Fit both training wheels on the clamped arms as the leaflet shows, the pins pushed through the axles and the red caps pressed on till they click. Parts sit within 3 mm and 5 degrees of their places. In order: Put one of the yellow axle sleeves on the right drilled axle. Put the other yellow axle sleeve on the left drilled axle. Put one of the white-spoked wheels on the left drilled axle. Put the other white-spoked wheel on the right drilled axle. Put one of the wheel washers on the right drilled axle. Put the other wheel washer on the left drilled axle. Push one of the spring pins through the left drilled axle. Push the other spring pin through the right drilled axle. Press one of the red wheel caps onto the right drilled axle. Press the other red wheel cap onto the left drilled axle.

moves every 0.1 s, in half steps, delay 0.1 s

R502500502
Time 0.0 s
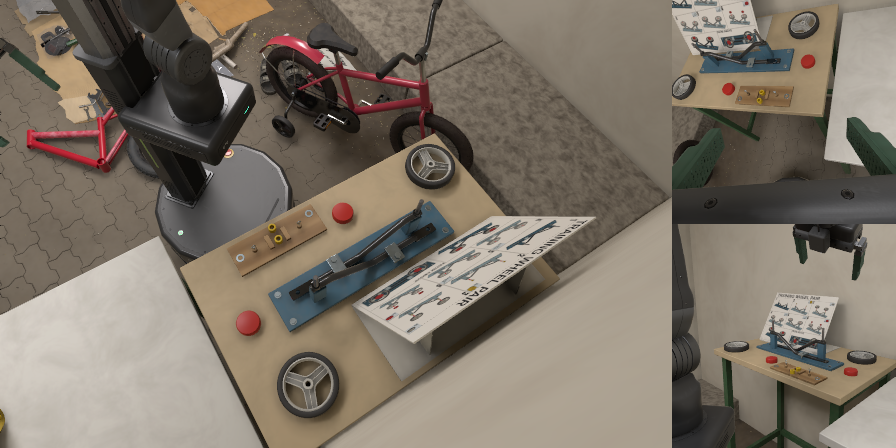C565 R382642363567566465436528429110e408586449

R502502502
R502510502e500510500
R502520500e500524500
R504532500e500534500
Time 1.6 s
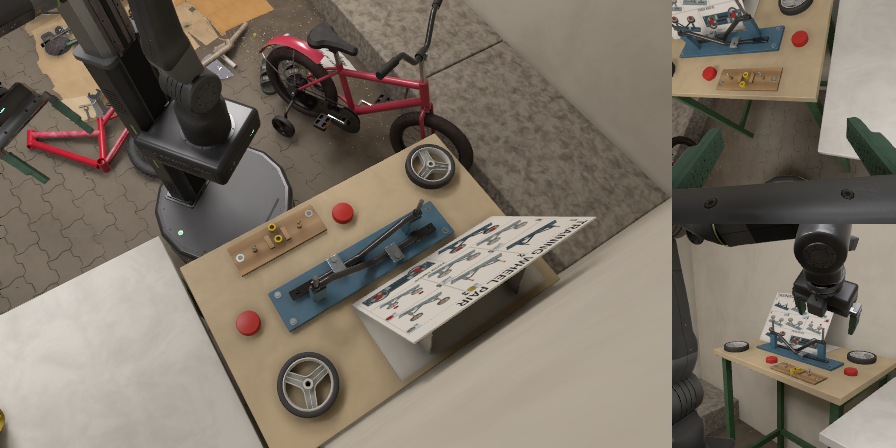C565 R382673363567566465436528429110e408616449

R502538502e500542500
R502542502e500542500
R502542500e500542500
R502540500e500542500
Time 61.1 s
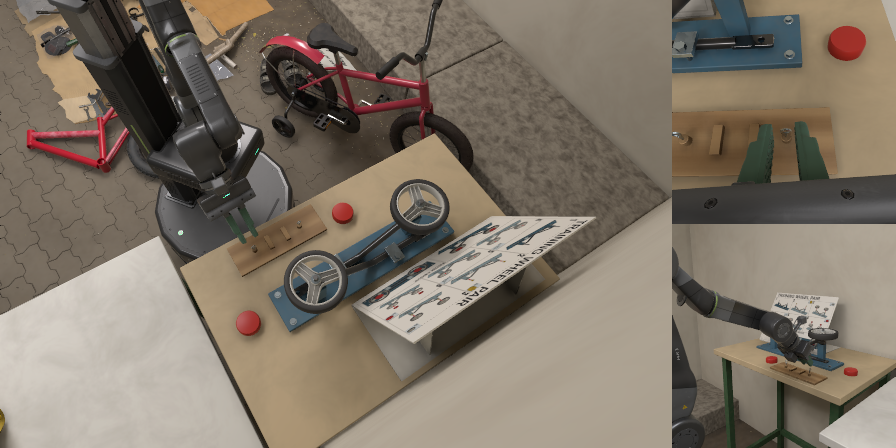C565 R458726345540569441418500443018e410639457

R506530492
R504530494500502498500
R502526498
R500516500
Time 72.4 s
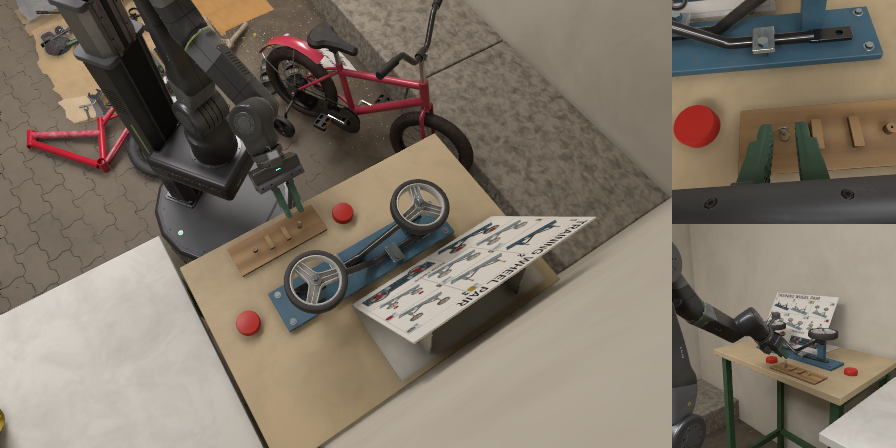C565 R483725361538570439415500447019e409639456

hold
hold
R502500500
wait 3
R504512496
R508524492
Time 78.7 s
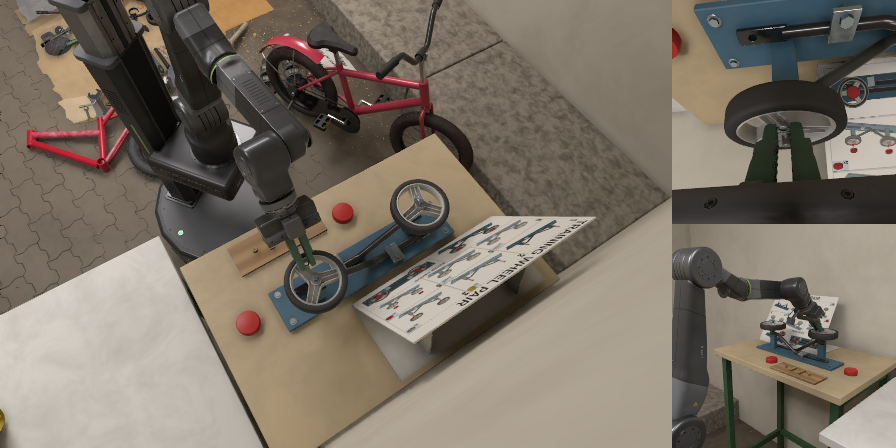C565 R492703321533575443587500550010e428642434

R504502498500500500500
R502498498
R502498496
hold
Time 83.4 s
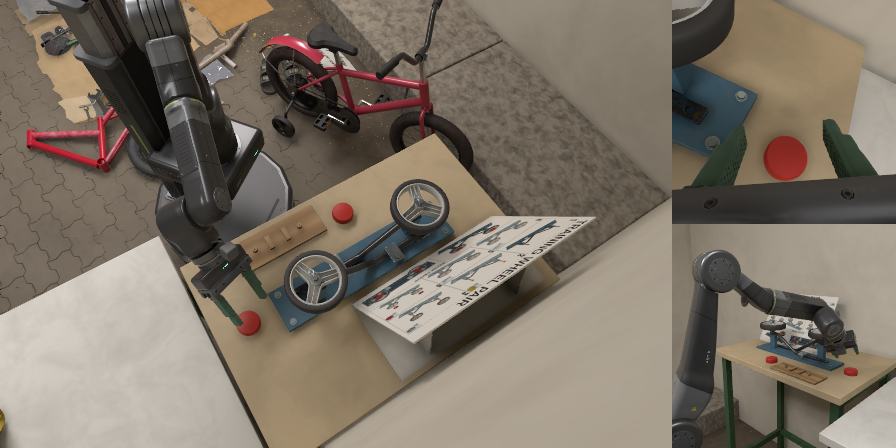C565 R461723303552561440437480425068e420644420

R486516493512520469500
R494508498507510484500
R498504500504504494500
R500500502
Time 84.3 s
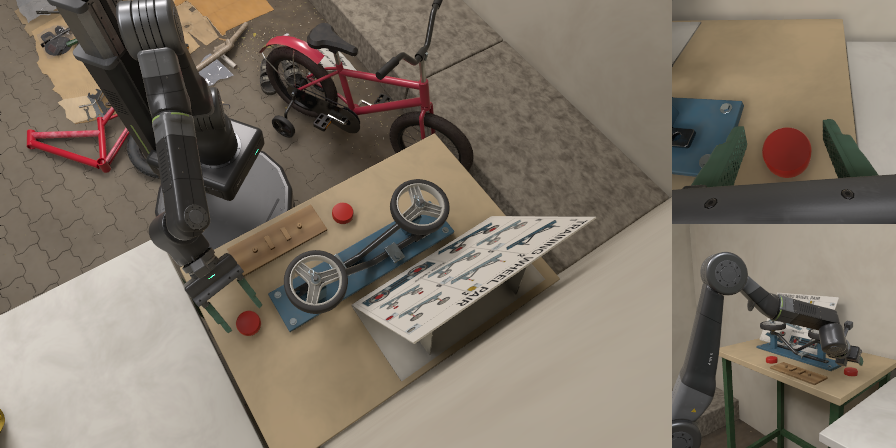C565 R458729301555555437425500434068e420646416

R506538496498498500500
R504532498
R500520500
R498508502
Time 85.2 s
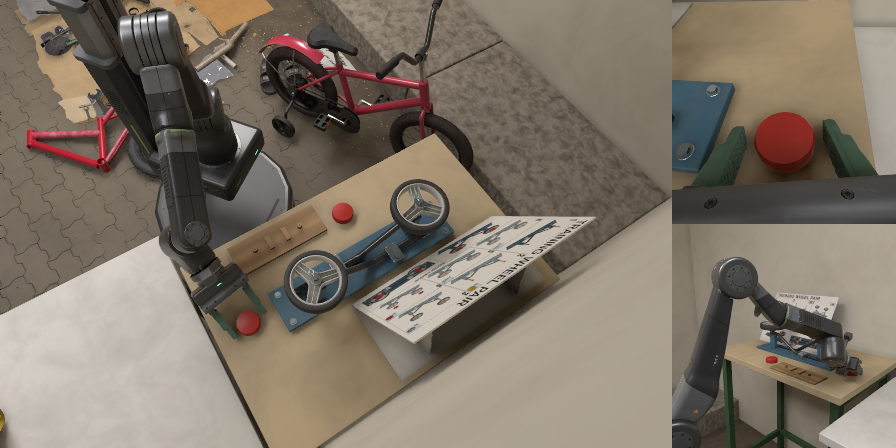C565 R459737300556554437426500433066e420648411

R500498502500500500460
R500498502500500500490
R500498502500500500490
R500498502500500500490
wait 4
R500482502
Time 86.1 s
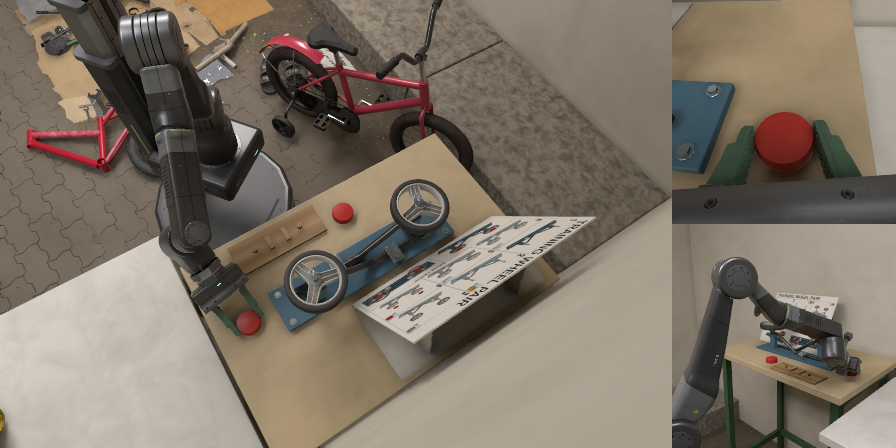C565 R459737300556555438426500433052e420648411

R502460502
R508434506
R517414509500498500500
R523398511
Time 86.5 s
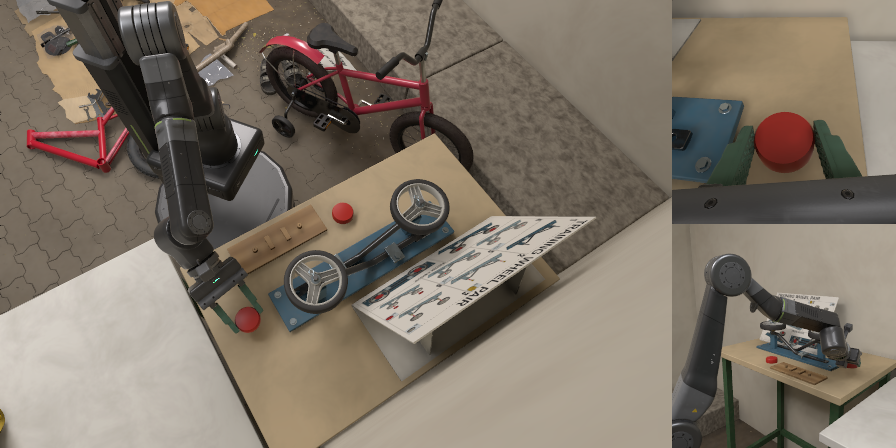C565 R461724300556555438426500433052e420645418

R527392513498496500500
R539396518498494500500
R551406523500492500500
R574428530500490500500
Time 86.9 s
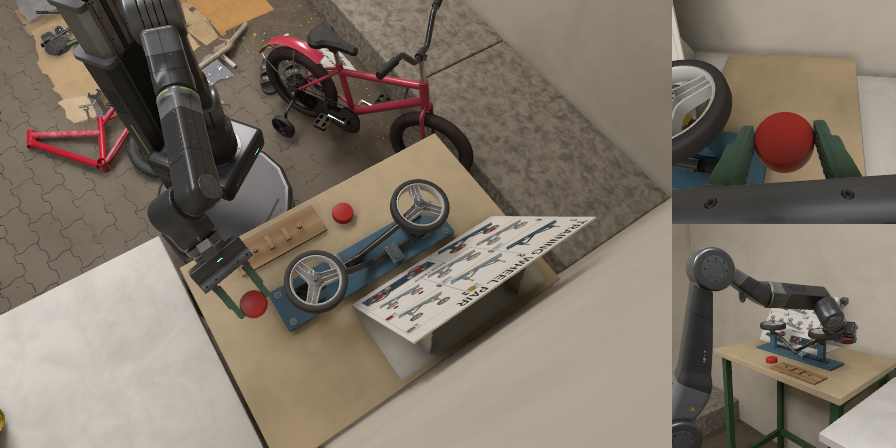C565 R469702304558555440429499430052e420642427

R592454537500488498500
R601478542500486498500
R596494541500486500500
R574500532498490500500
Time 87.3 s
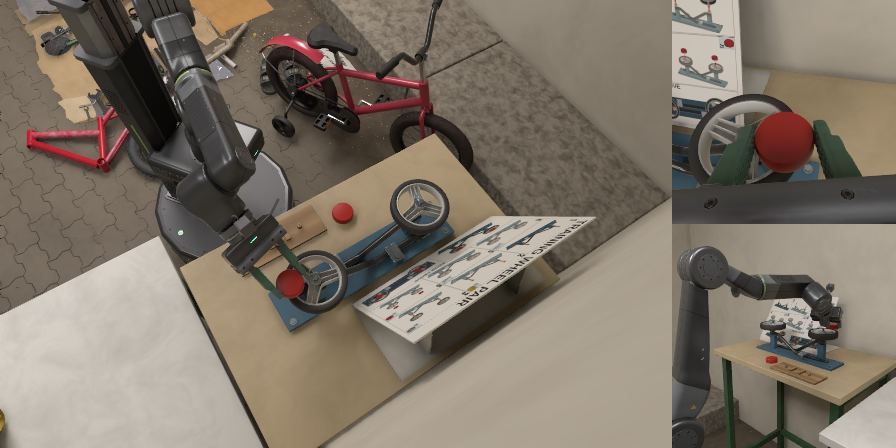C565 R490697312564555446435500424052e424642430

R549500521498492500500
R525498513
R508498508
R502498504
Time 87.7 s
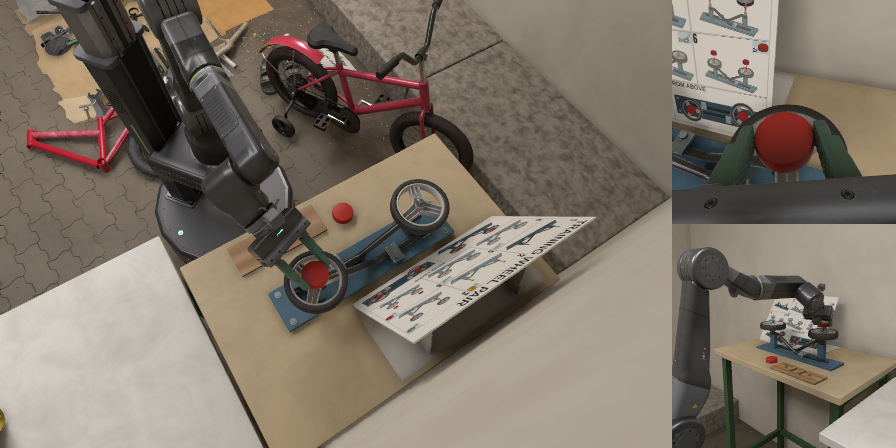C565 R497697314566554448438499421052e425642430

hold
hold
hold
R498508502502500500500
R496520500
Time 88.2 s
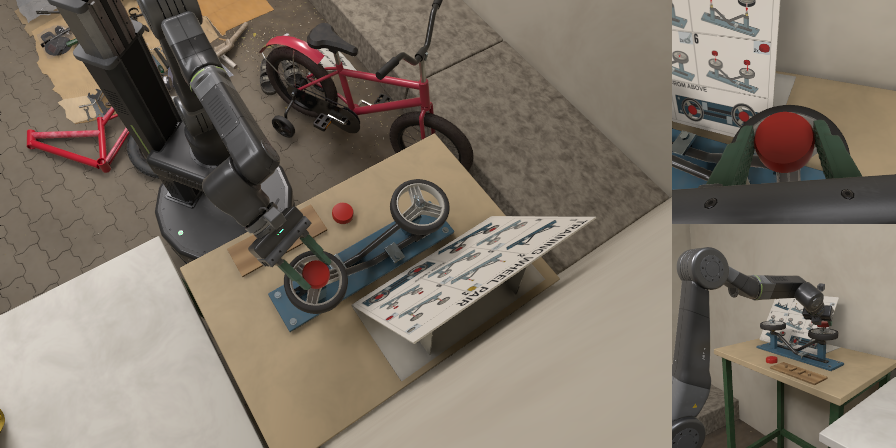C565 R497697315566555448438500421052e426642430

R498522500
R498518502
R500516502
R500516500
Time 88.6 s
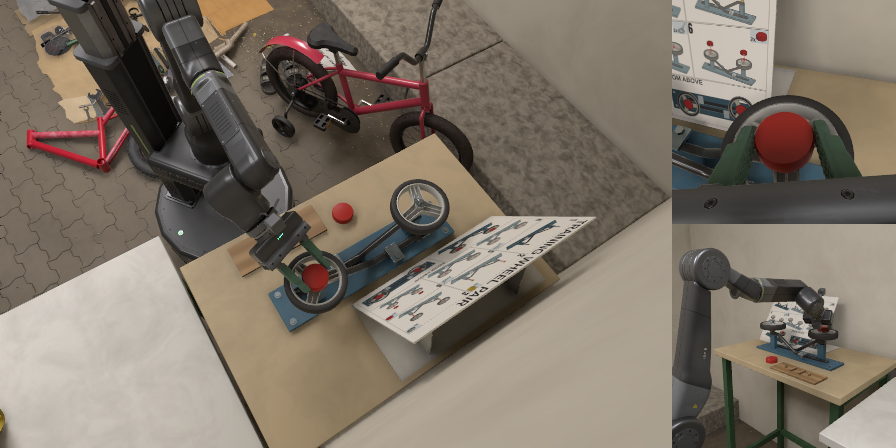C565 R496702314566555448438500421052e426643429

R502518500
R502520500
R500512502
R498502502
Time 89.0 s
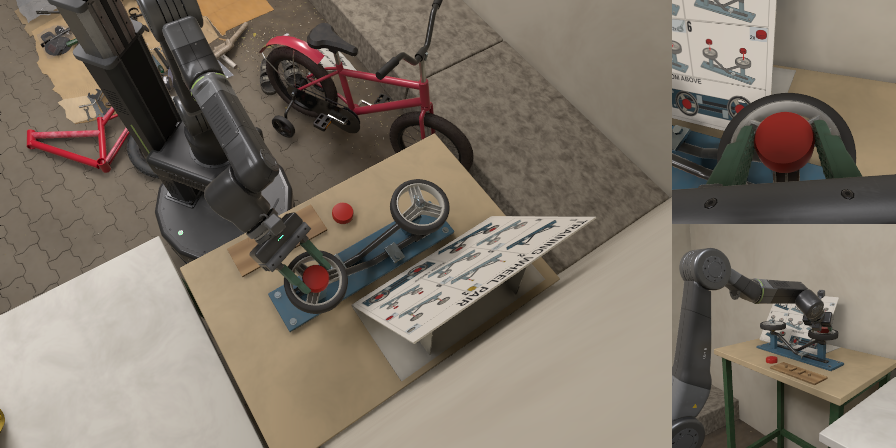C565 R497703314566554448438500421052e426643428

R498494502
R496488504
R496486504
hold
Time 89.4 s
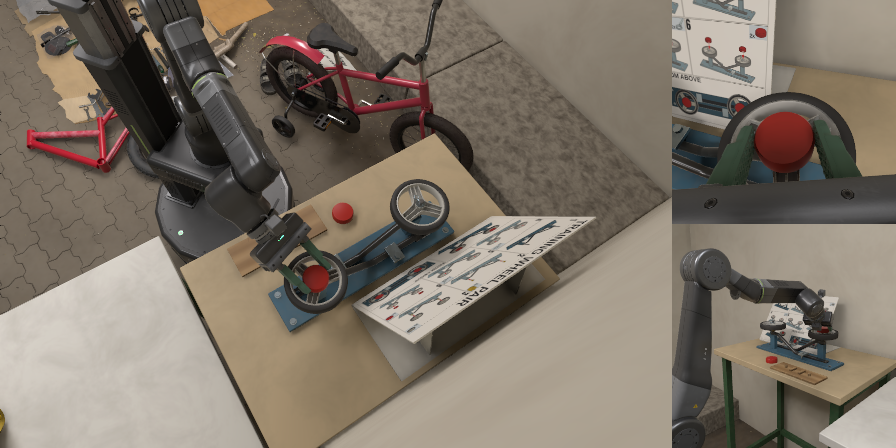C565 R497703314565555448438500421052e426643429

hold
R498492504
R498496502500500500512
R498498502
hold
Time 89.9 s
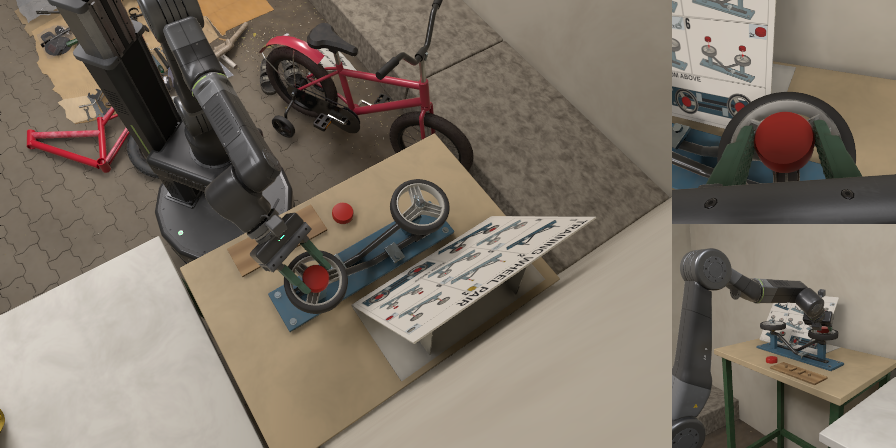C565 R496702314565556448438500421064e426643429

hold
hold
hold
hold
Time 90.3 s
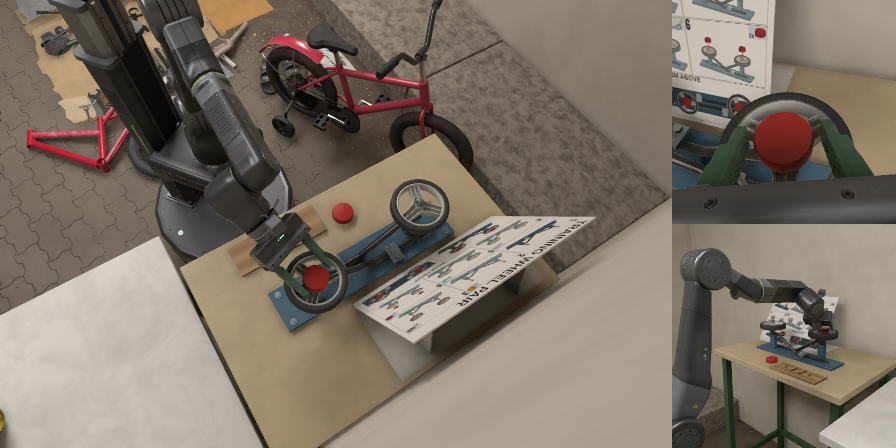C565 R496702314565556449438500421064e426643428

hold
R494486506
R493472512500500500504
R496468530500496500500
R505474550500492500500
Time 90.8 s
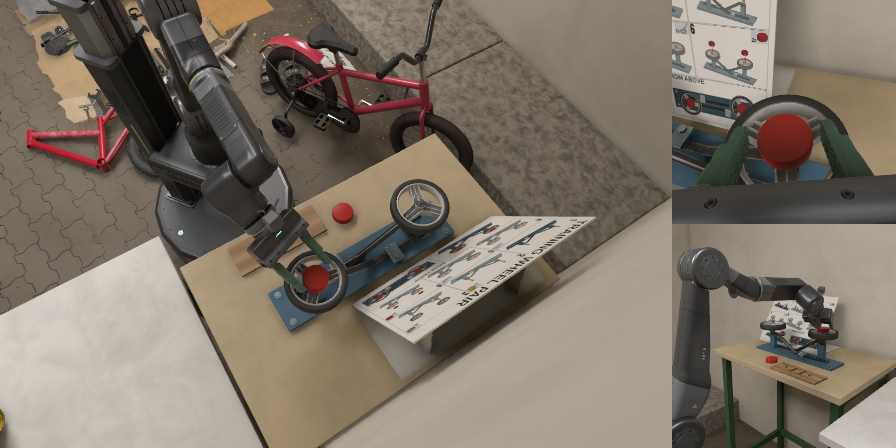C565 R495698317566556449439500421068e425642432

R518480575500486500500
R527490595502482502500
R530506602502482502500
R532524602502482502500
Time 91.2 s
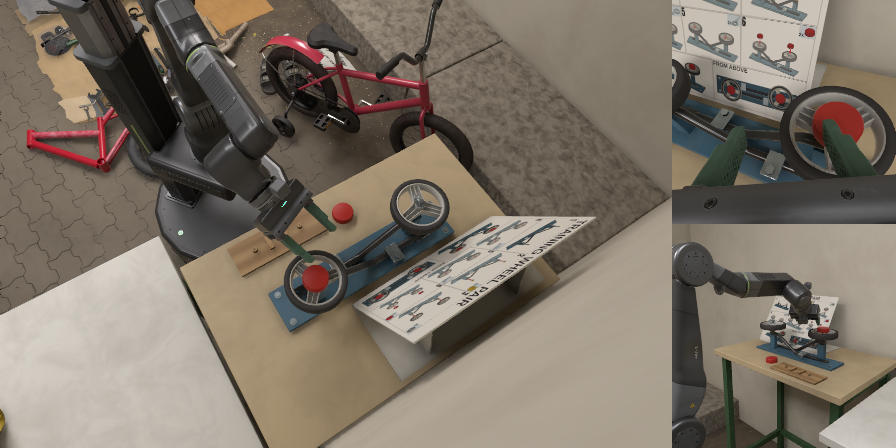C565 R500697335571557457448500414068e420640442

R529546594502482502500
R527562587502482502500
R522572579500484502500
R520576573500486502500
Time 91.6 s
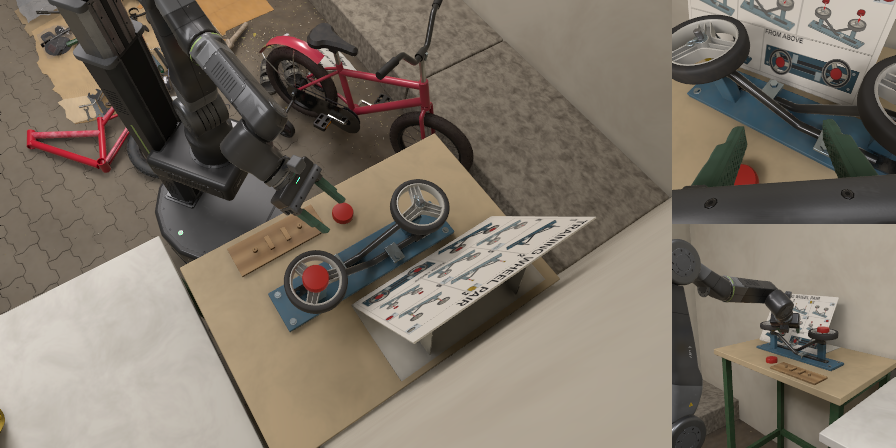C565 R506709354575558467459500409068e417639447

R520576567502488500500
R517572561502488500500
R513556545500490502500
R508536530500494502500
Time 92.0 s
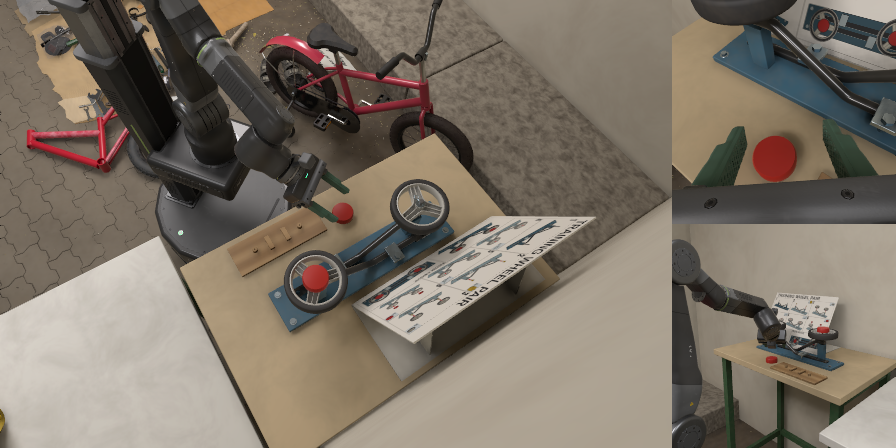C565 R510724367577558473467500406068e419639447

R505518516
R502506508
hold
hold
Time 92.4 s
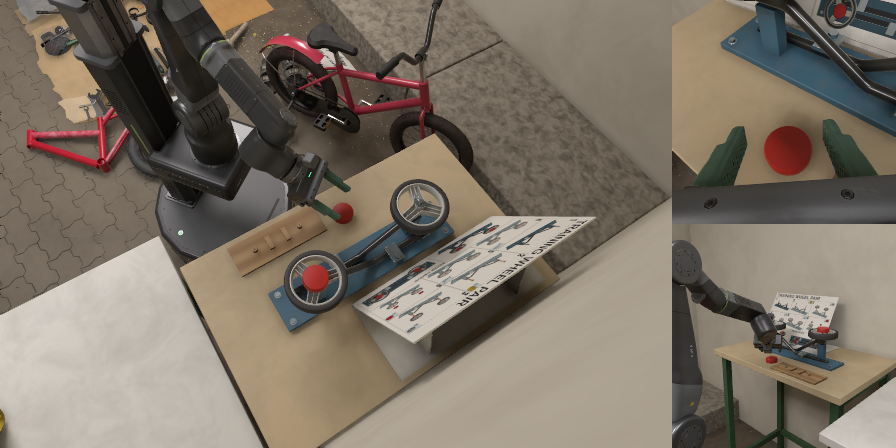C565 R511726369577559474468500405068e419639446

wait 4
R500500500
hold
hold
hold
R504514498
R506528496500498500500
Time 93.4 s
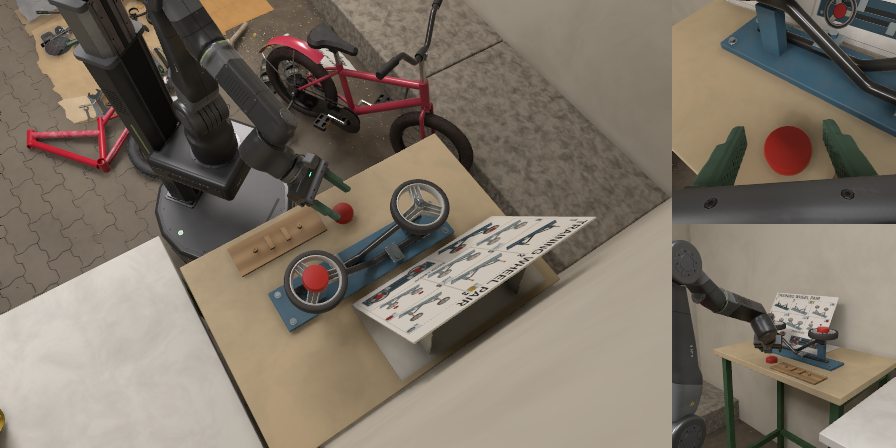C565 R511727369577559474468500405068e420639446

R508540496
R508542498
R504534500
R500520500
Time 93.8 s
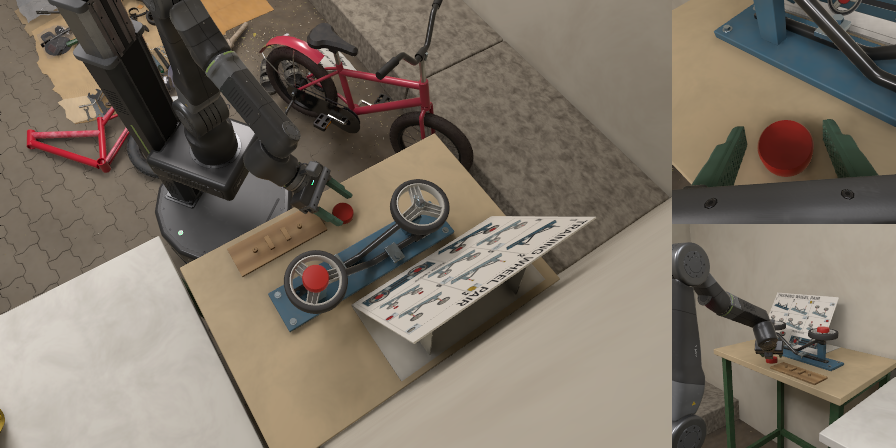C565 R513735368577559475469500405068e425640440

R498508500
hold
R500500502
R500500502500500500460
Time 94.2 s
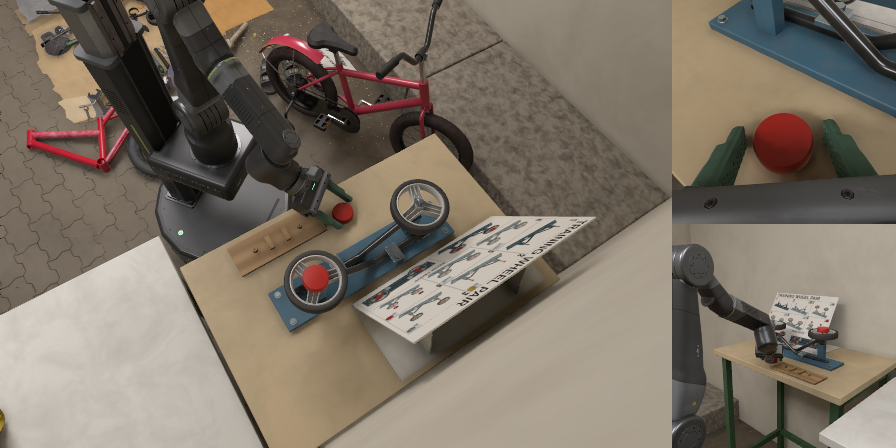C565 R513737367577559475469500405068e425641439

R500500502500500500460
R498498502500500500460
R500498502500500500460
R500498500500500500490
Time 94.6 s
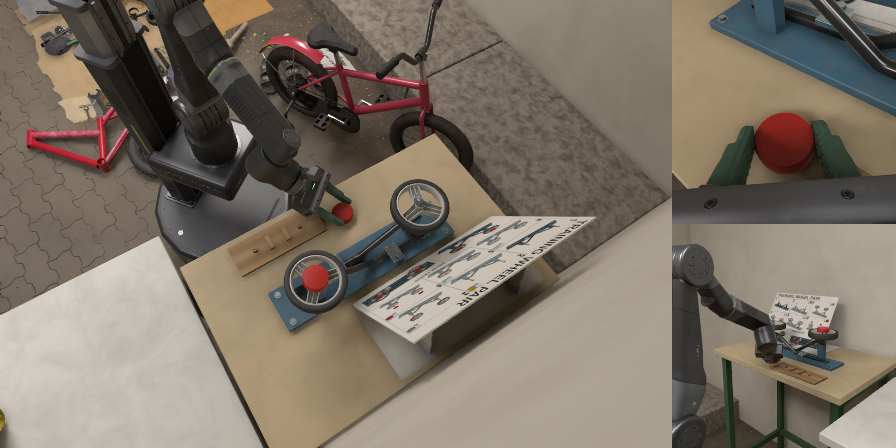C565 R513737368577559475469500405051e425641440

R500500500500500500490
R498500500500500500490
hold
hold
R500498502
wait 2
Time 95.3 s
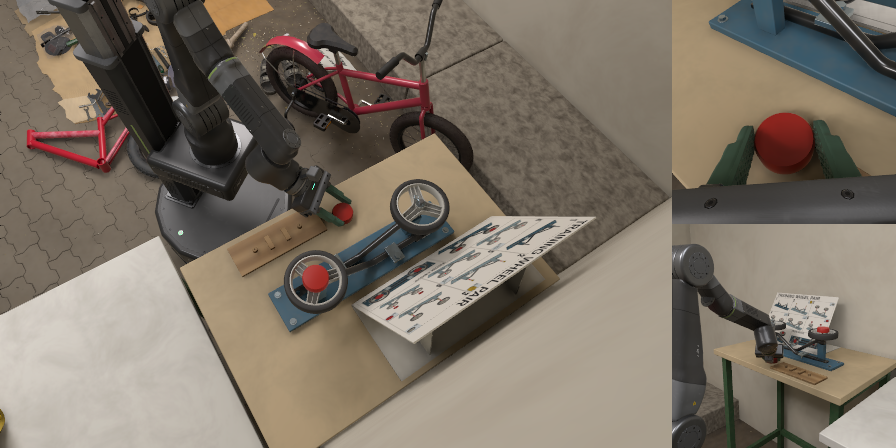C565 R513737368577559475469500405051e425641440

hold
R500486502
R502468502
R510448505
R522434507
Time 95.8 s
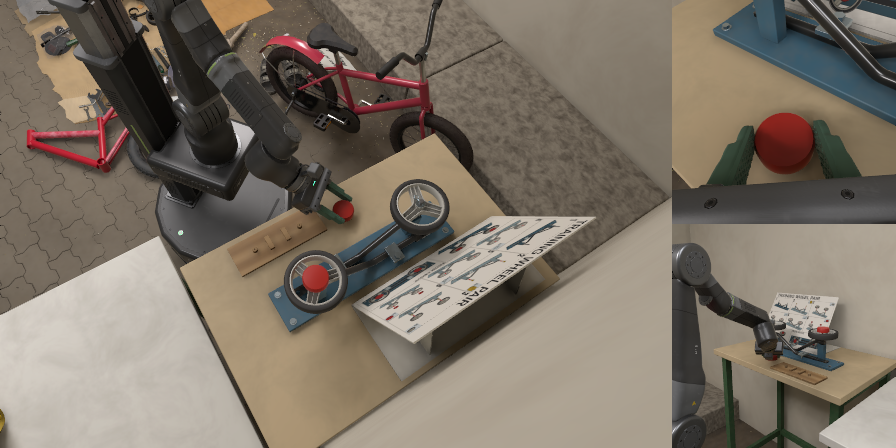C565 R514731368577559475469500405051e423640443

R531420510
R535412510
R541410510
R546412505
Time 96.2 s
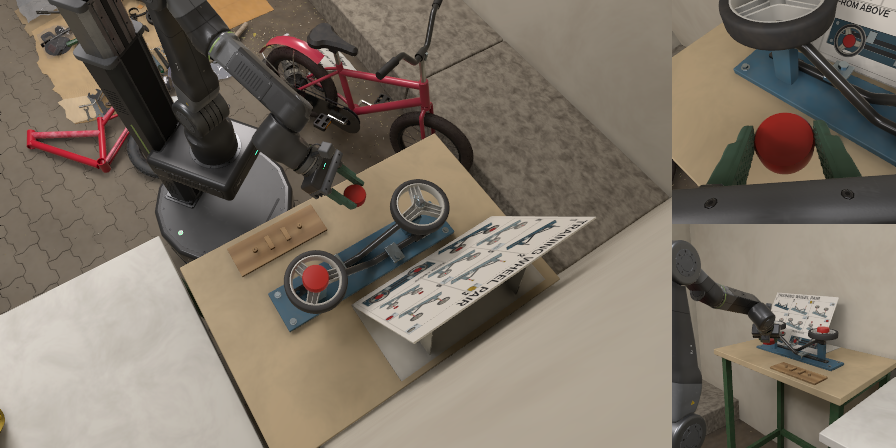C565 R521713370577559475469500405051e419639448

R556420497
R565432486
R577454472
R582472461500500498500
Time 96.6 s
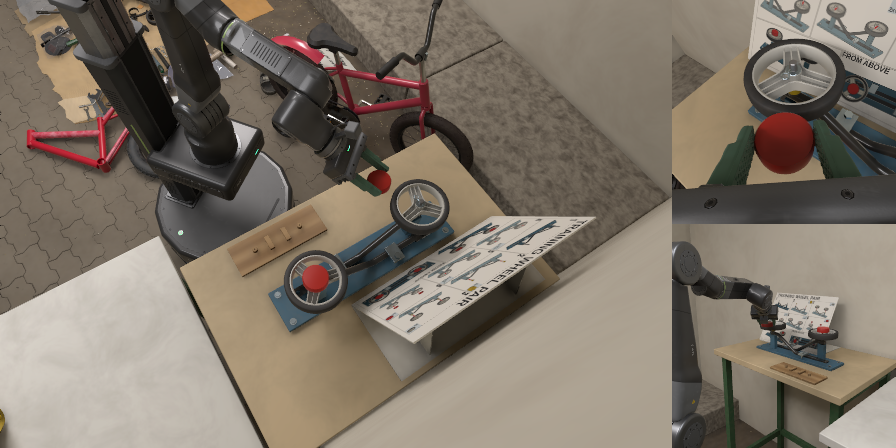C565 R535699367576559475469500405051e426640444

R582486459
R574492462
R554496469
R533498480
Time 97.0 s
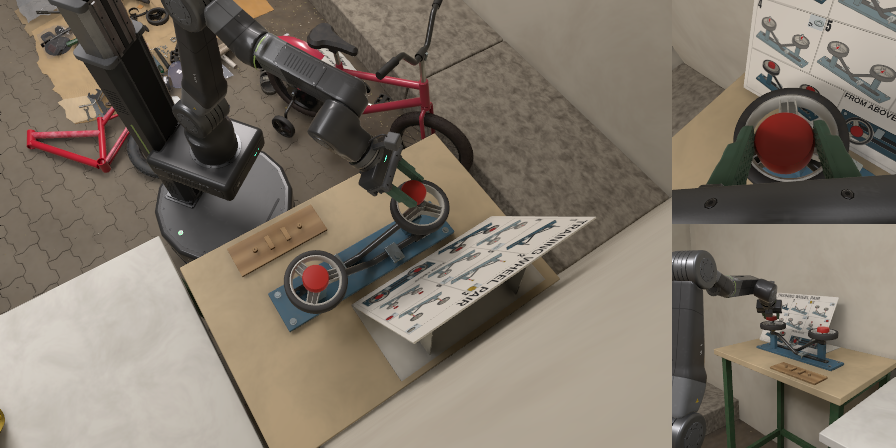C565 R551697358577559475469501405051e439644436

R516496491
hold
R500498500
hold
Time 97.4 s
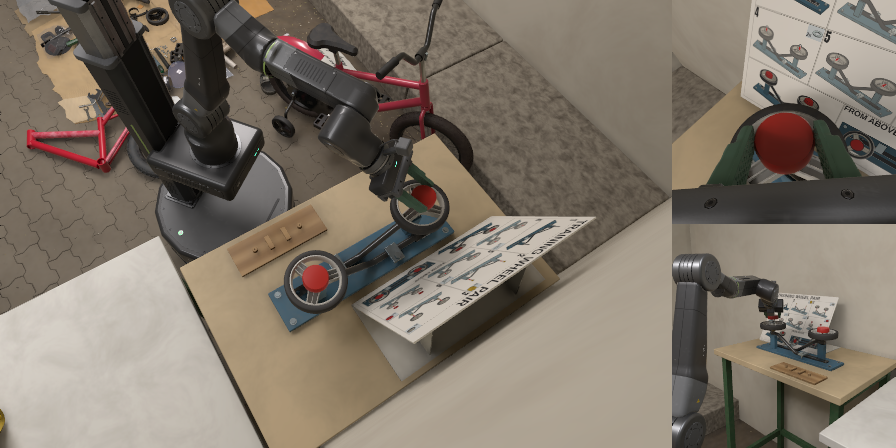C565 R553697357577559475469500405051e441645434

hold
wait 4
R496496504
hold
R498498502
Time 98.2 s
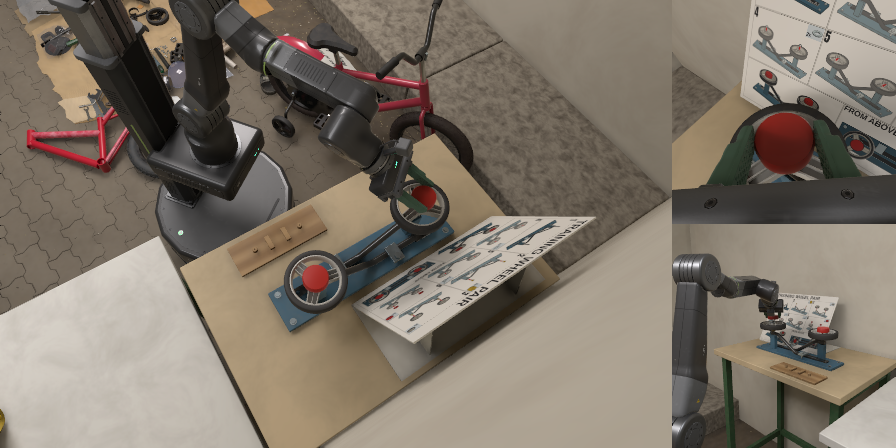C565 R553697357577559475469500405051e441644435

hold
hold
R498508502
R498518502500502500500
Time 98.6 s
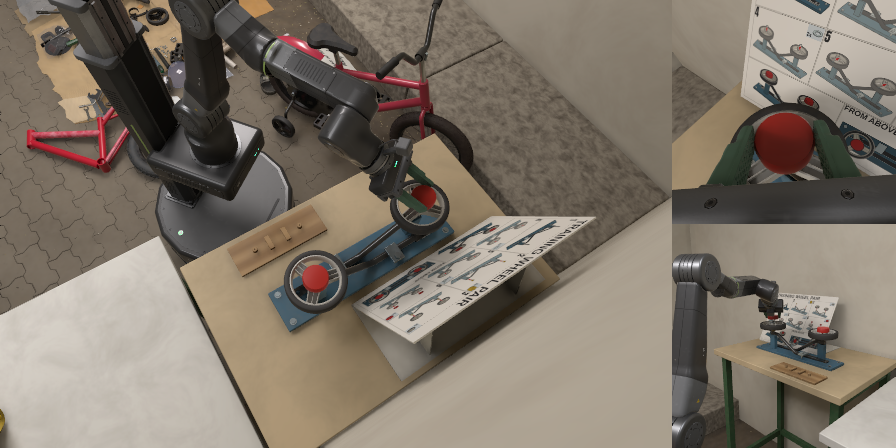C565 R553697357577559475469500405051e441645435

R500522500
R500520500
R500518502
R500516502
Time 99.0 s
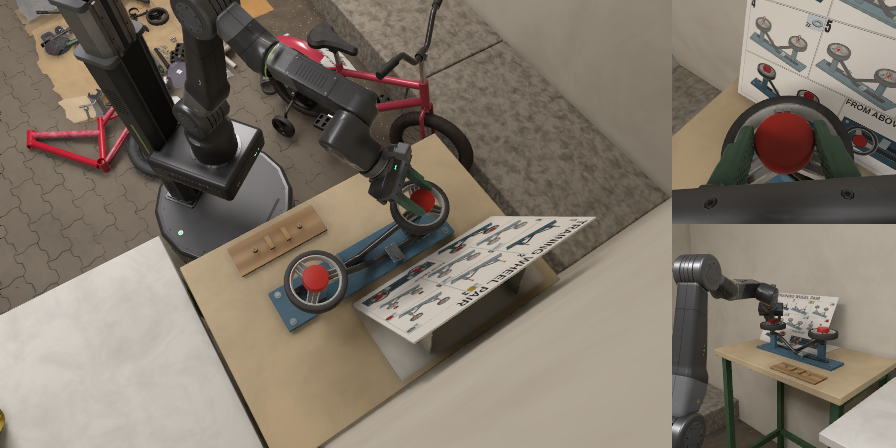C565 R553702357577559474468501405051e442645434

R500518502
R502520500
R500510500
R500502500
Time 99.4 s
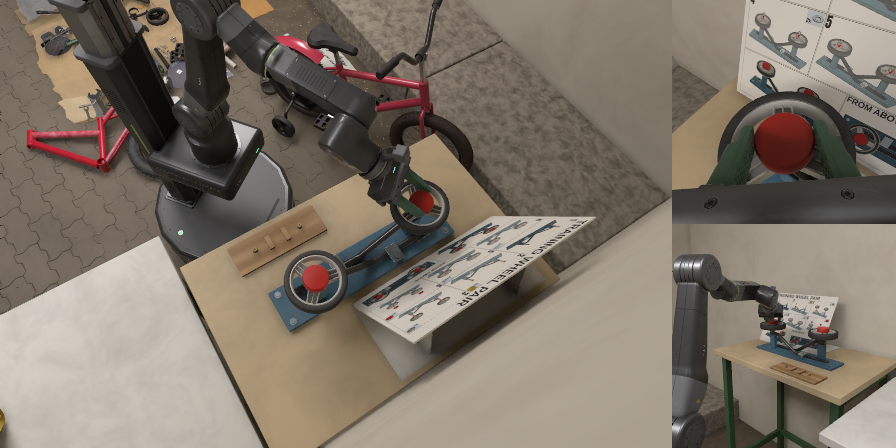C565 R553703357577558474468500405051e442645434

R498494502
R496486502
hold
hold
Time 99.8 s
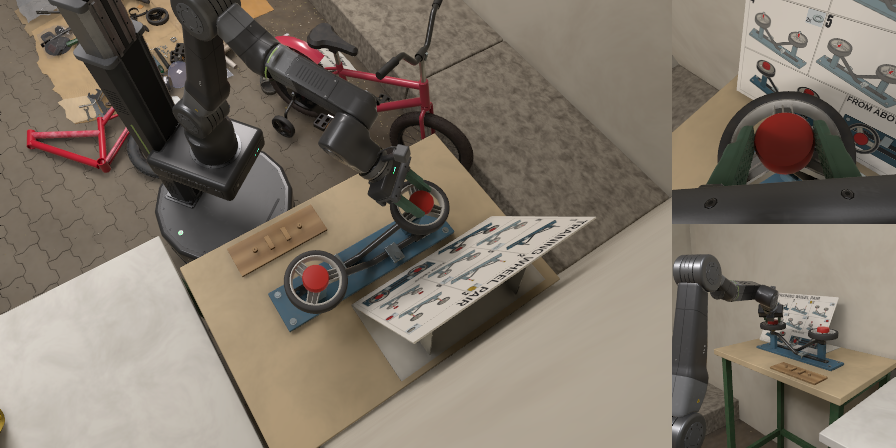C565 R553703357576559474468500405051e442645434

R498490502
R498496502500500500513
hold
hold
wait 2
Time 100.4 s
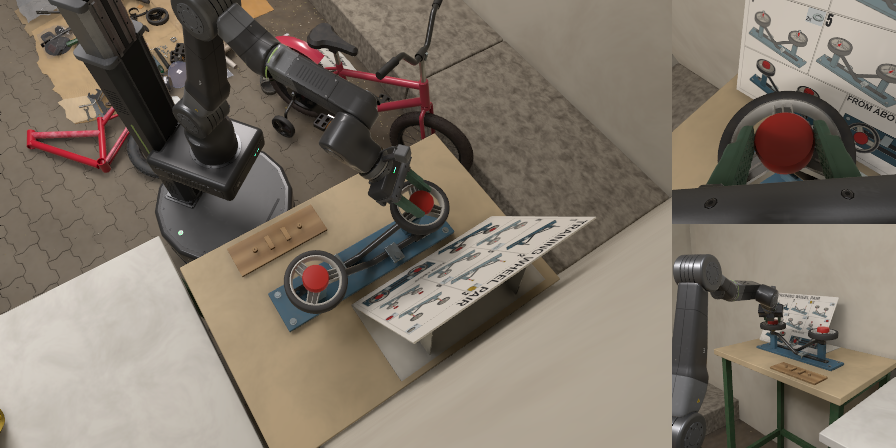C565 R553702357577559474468500405061e442645434

hold
hold
hold
hold
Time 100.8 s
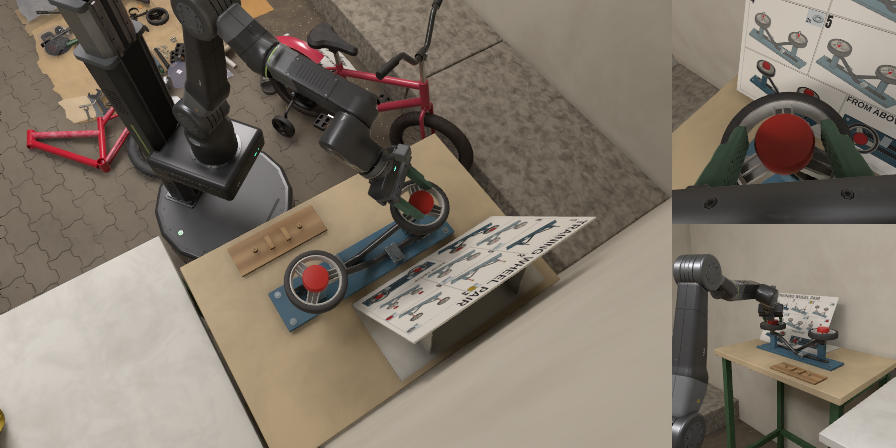C565 R553702357576559474468500405064e442645434

R492488502
R486472505500500500516
R472460510
R461456514
R441448521
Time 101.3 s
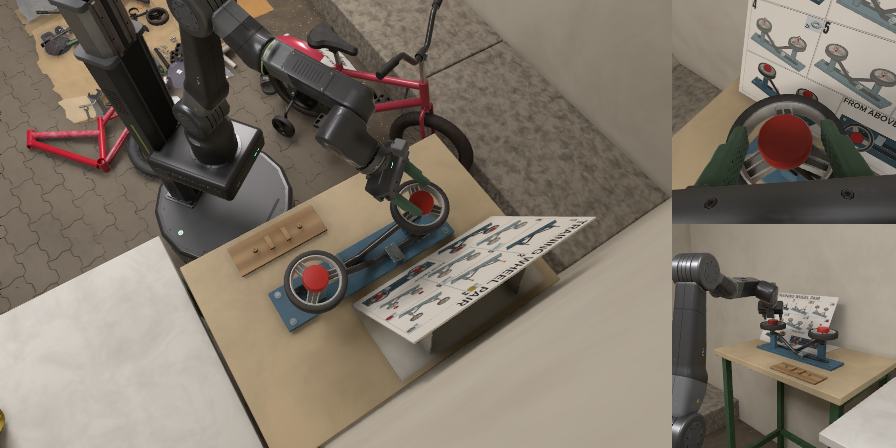C565 R549696358576559474468500405064e437643437

R425442526
R421440528
R427446526
R445458519
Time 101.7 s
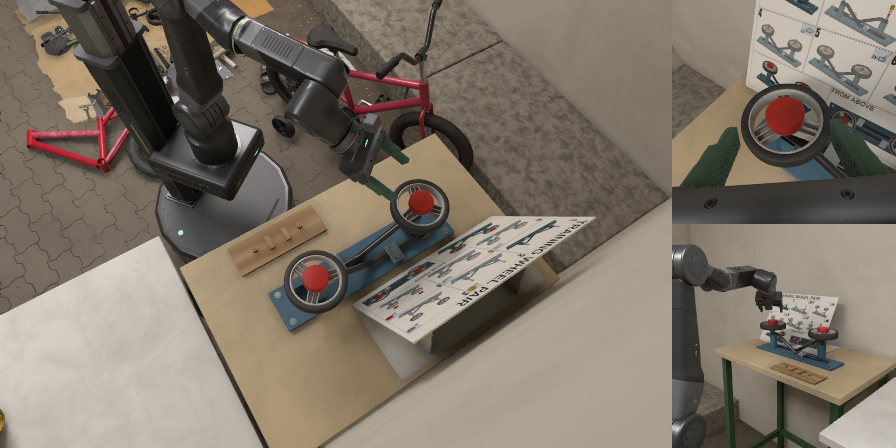C565 R534685364576559474468500405080e423640446

R463472512
R482488507
R492494502
hold
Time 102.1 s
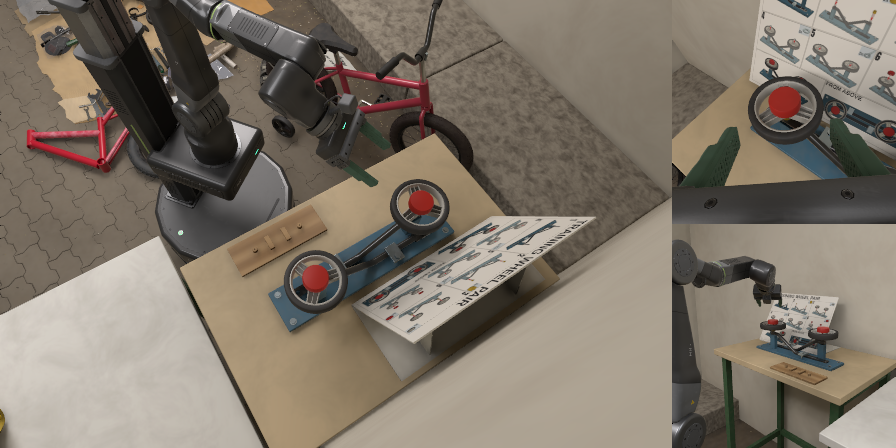C565 R527680366576559474468500405080e419639449

hold
hold
hold
R500500502
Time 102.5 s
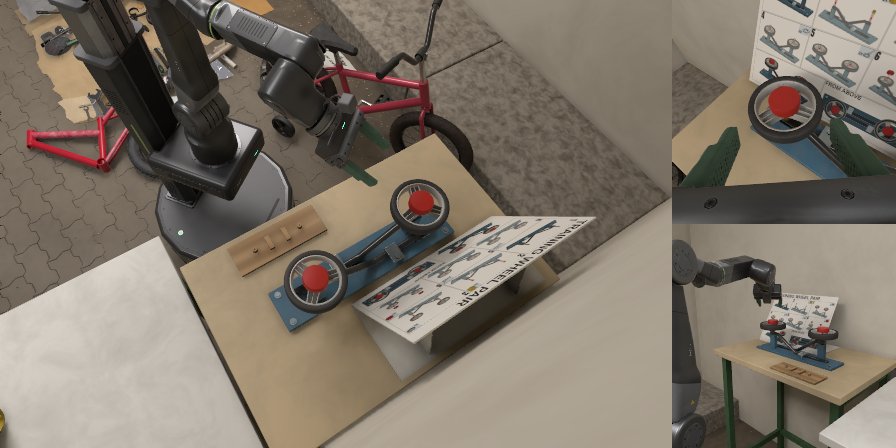C565 R527679366576559474468500405080e419639449

hold
hold
R500500500
hold
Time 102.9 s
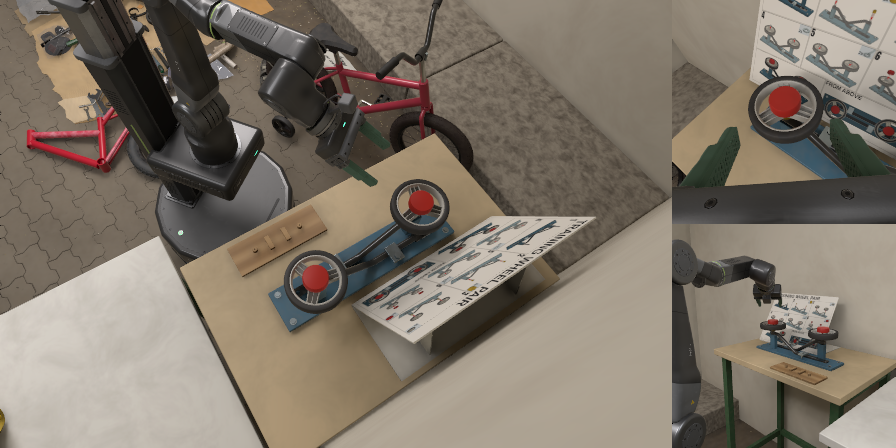C565 R527679366576559474468500405080e419639449

hold
hold
hold
hold
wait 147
done
